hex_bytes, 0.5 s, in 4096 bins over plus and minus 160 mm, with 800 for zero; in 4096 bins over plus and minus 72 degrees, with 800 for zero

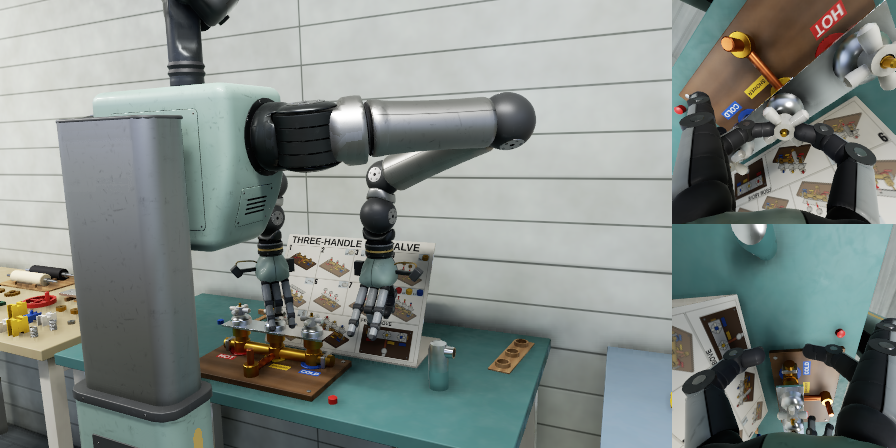R 83 409 1133, 0 100 1, -46 1 -89, 39, tips 0 -29 129, 23 100 131, 0 27 131, -23 103 129. L -160 425 1254, 2 100 -4, -31 4 95, 16, tips 0 18 128, 23 -87 141, 0 -16 129, -23 -78 145. Base. Camera 545, -1 17 99, 100 4 0

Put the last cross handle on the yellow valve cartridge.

7E483481E7F87FD800B2C8008117FF8008008008007F47F9800800800802802827800800800FD380080E8088008008008007E780C800800800800800800
